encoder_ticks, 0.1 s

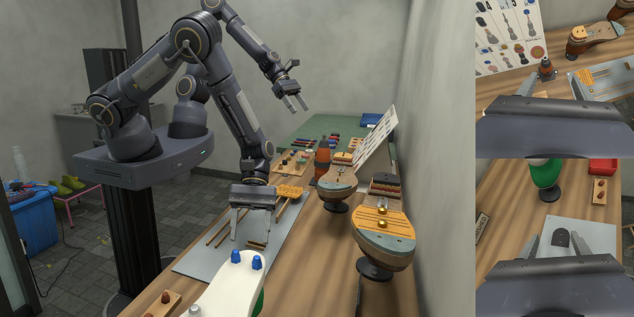R joints -9 63 -4 98 96 -62 152, 504 -268 860, 18 -68 -71, -96 -26 1, 64. L joints -4 8 -24 121 46 18 94, 475 284 1067, 63 -23 -74, -34 -94 0, 70. Torso joints 582. Base. Camera 728 -788 1249, -41 85 -33, 90 43 -2
1951,2759,2008,3165,3136,1347,3780,64,2002,2140,1771,3428,2569,2255,3118,70,582,0,0,2048

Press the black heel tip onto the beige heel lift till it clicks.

1983,2783,2018,3118,3203,1335,3784,64,2002,2140,1771,3428,2568,2255,3118,70,582,0,0,2048
